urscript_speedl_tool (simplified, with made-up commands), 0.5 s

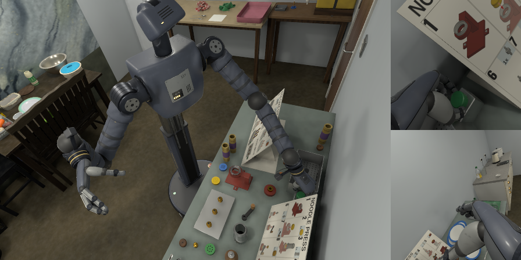R -337 579 309, 87 44 -21, -23 -2 -97, 96, tips 15 -12 123, 21 106 124, 4 106 125, -13 107 122, -28 104 102. L 338 1070 474, 0 100 1, -62 0 78, 19, tips 16 -24 124, 15 -71 125, 6 -43 68, -10 -40 60, -21 -40 55. Base. Camera 1963, -12 74 66, 99 15 0

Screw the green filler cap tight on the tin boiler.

right: speedl(in_tool([0.000, 0.000, 0.000, 0.00, 0.00, 0.00]), a=5)
right: rq_move(0)
right: set_thumb([0.000, 0.000, 0.000])
right: set_index([0.000, 0.000, 0.000])
right: set_middle([0.000, 0.000, 0.000])
right: set_ring([0.000, 0.000, 0.000])
right: set_little([0.000, 0.000, 0.000])
left: speedl(in_tool([0.000, 0.000, 0.001, 0.00, 0.00, 0.57]), a=5)
left: rq_move(203)
left: set_thumb([0.000, 0.028, 0.005])
left: set_index([-0.002, -0.025, 0.005])
left: set_middle([0.001, 0.000, 0.000])
left: set_ring([0.000, 0.000, 0.000])
left: set_little([0.000, 0.000, -0.003])
set_base([0.000, 0.000, 0.000])
